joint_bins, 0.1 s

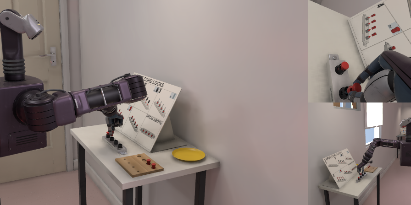R joints 98 7 -111 97 59 -51 71, 492 136 56, 0 0 -100, 82 58 0, 3, tips 13 27 104, 14 49 106, 6 36 58, -9 35 52, -18 33 47. Torso joints 577. Base. Camera -300 -1129 583, 61 75 -25, 78 -63 2

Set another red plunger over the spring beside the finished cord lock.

127 127 127 128 124 125 132 0 128 128 128 128 128 128 128 128 128 128 128 128 128 128 128 128 128 128 128
